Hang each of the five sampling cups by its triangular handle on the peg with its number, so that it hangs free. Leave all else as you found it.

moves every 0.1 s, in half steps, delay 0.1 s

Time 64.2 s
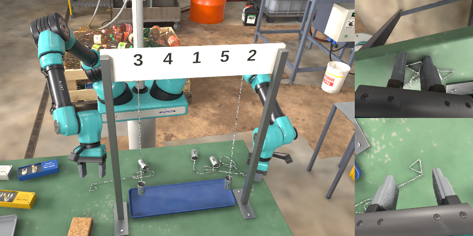C537 R434715448506591458401511510060 L586727463500600499476499403026

L500508504502500498494
hold
hold
hold
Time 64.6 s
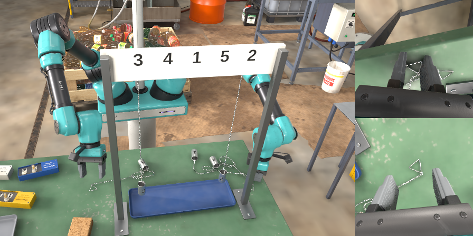C537 R434715448506591458401511510060 L586727463500600499476499403026

hold
L498496502498504496500
L494482502494508492500
L478452501485516487500
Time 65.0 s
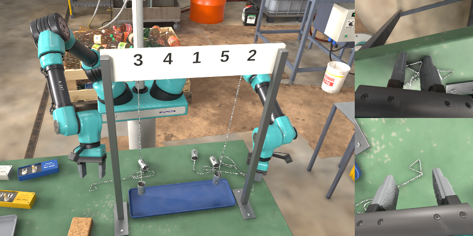C537 R434715448506591458401511510060 L586727463501600499476499403026

L460428498477522483500
L438404499471528478500
L420392504464534472500
L410382511462538468500
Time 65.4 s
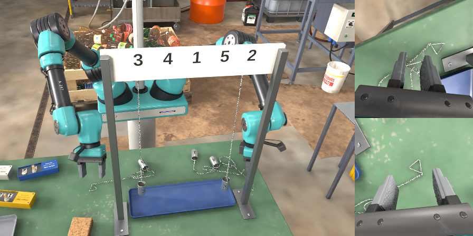C537 R434715448506591458401511510060 L578713463513598482460489409026

L409382517460538466500
L413384523458536466500
L415384529458534466500
L424392532460532466500
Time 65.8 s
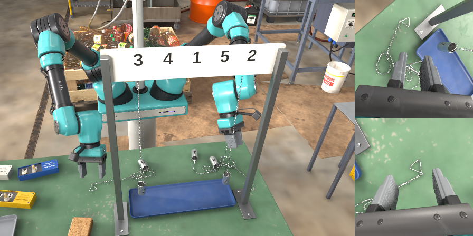C537 R434715448506591458401511510060 L558688466526582449433477430026

L430398536460530468500
L438404540462526470500
L440402543462526470500
L443400547462526470500
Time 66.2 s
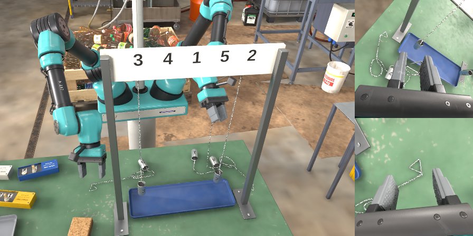C537 R434715448506591458401511510060 L543665474528556422414478454026

L445394553460524470500
L449392555456520470500
L459390548454514469500
L472398536456508470500
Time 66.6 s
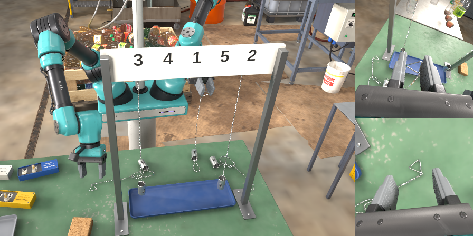C537 R434715448506591458401511510060 L532646484522529407405487473026

L483410521461502476500
L492422508465498482500
L500432500471496490500
L502438498478496495500
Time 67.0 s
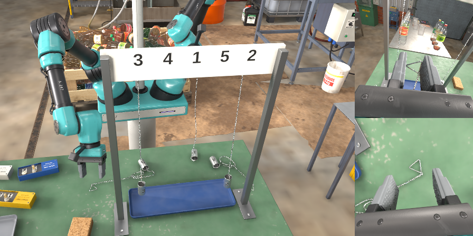C537 R434715448506591458401511510060 L526623491520493402402500480026

L499440488484496499500
L495440476490498501500
L490442459494500502500
L485442443496502502500
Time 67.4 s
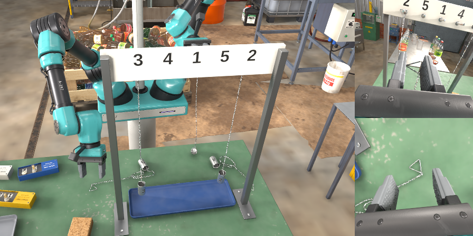C537 R434715448506591458401511510060 L525610489522480404402498478026

L482442435498502502500
L482442435498502502500
L480448431500502500500
L480460431502502500500
